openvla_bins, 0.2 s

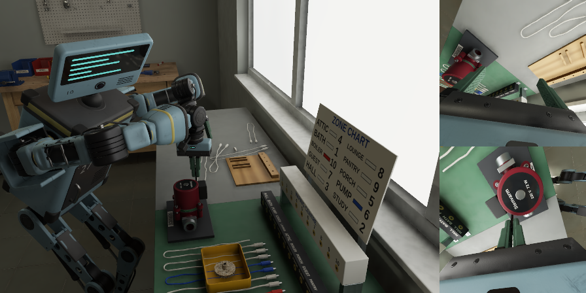R -82 91 1241, 4 92 40, -99 -1 12, 4. L -84 -23 1404, 28 95 14, 71 -30 63, 110. Base. Camera 737, -4 -92 -40

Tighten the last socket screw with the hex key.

128 128 128 128 128 128 1 128 128 128 128 128 128 255 128 128 128
